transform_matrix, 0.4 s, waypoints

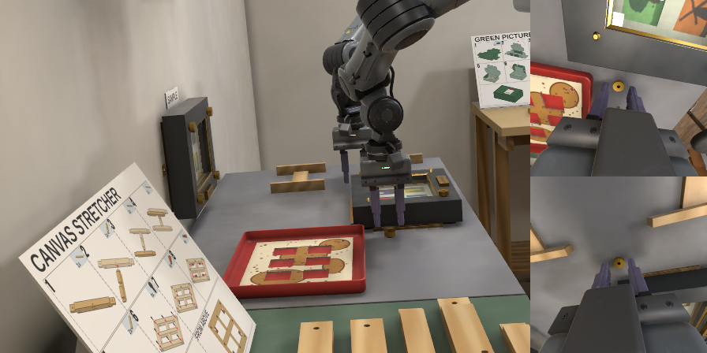R 425 -327 917, 0 0 -100, -100 0 0, 34. L 369 53 917, -1 0 -100, -100 0 1, 34. Base. Camera 431 1523 1349, 11 -97 -22, -99 -9 -10
right matrix: -0.003 -1.000 0.001 0.425 -1.000 0.003 -0.001 -0.327 0.001 -0.001 -1.000 0.917; gripper: 0.034
left matrix: 0.000 -1.000 -0.005 0.369 -1.000 0.000 0.000 0.053 0.000 0.005 -1.000 0.917; gripper: 0.034
base: 0.000 0.000 0.000

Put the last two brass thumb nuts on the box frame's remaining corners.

right matrix: -0.003 -1.000 0.001 0.424 -1.000 0.003 0.000 -0.328 0.000 -0.001 -1.000 0.895
left matrix: 0.001 -1.000 -0.004 0.368 -1.000 -0.001 0.000 0.053 0.000 0.004 -1.000 0.895
